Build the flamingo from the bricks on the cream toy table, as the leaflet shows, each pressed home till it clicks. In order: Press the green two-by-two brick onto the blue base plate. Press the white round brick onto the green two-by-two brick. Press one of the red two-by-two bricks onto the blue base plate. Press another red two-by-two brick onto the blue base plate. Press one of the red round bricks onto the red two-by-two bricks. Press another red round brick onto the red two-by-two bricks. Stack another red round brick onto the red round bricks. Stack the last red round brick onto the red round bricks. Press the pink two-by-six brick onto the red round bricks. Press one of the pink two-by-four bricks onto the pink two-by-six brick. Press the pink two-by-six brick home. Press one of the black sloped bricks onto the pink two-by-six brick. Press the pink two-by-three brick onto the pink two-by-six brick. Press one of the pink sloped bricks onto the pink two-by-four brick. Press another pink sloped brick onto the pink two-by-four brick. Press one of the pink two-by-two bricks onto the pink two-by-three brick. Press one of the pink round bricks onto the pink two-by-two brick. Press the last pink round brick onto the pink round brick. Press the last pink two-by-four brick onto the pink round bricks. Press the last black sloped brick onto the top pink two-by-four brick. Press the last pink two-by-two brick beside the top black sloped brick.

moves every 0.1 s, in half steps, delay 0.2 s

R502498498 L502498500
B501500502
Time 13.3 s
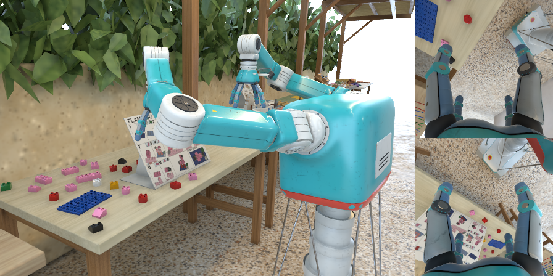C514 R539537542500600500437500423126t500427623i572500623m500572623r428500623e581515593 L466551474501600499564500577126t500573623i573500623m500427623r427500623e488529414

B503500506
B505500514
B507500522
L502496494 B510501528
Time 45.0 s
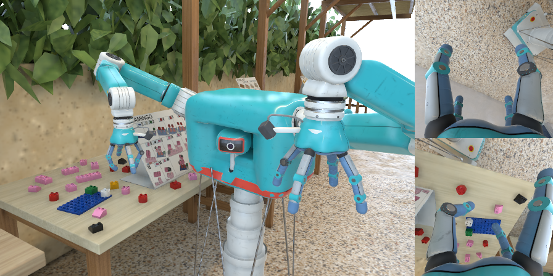C514 R439580485501600501413501452049t500469623i596500608m500531623r404500608e411505549 L549551371501600501428500569126t500573623i573500623m500427623r427500623e611529390

B447500465
L500498502 B443500462
B444499459
R500498502 B450498460
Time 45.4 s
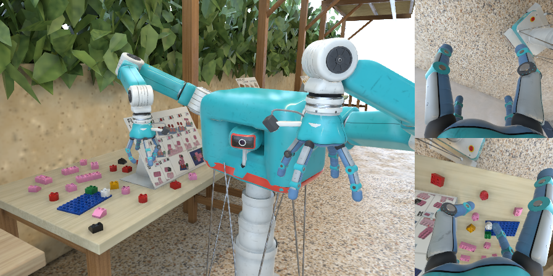C514 R451580505500600501410501457049t500469623i596500608m500531623r404500608e428505570 L554551384501600501433500574126t500573623i573500623m500427623r427500623e617529398

B458498461
B471498464
B486497471
hold
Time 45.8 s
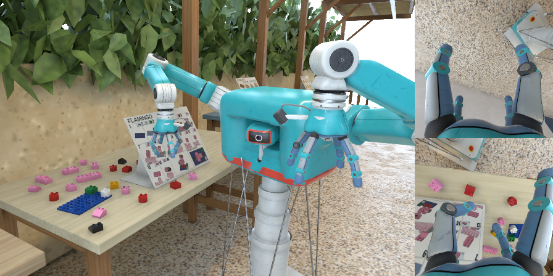C514 R467580526500600501407501464049t500469623i596500608m500531623r404500608e447505592 L561551398501600500438500578126t500573623i573500623m500427623r427500623e624530407

hold
R504496498 L506498500
hold
hold
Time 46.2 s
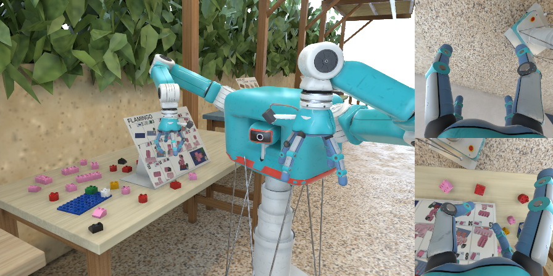C514 R468581533501600501405501468049t500469623i596500608m500531623r404500608e453505601 L556551401501600501442500581126t500573623i573500623m500427623r427500623e620530407

hold
hold
hold
R502482502500480500500 B500500500
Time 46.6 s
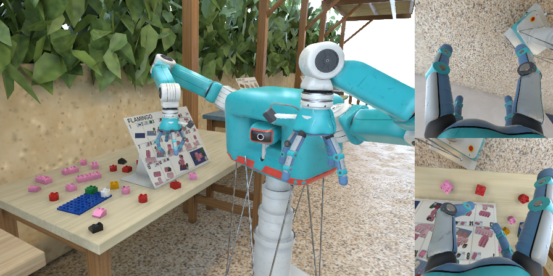C514 R469580533501600501405501469049t500469623i596500608m500531623r404500608e453505601 L556551401501600501442500581126t500573623i573500623m500427623r427500623e620529407

R502470502500460500500
R510462505500450500500
R512466507500442500500
R512494505500438500500
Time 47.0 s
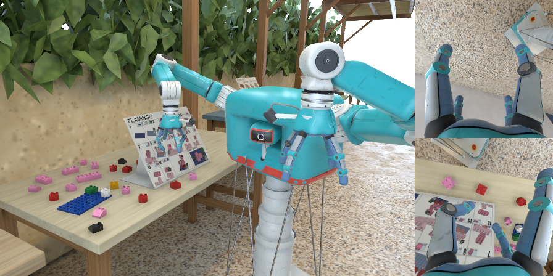C514 R469577534500600501411501455049t500469623i596500608m500531623r404500608e454504602 L557551401501600500442500582126t500573623i573500623m500427623r427500623e621529407

R512524505500436500500e494512496
R508540506500436500500
R504544504500436500500
R504546502500436500500
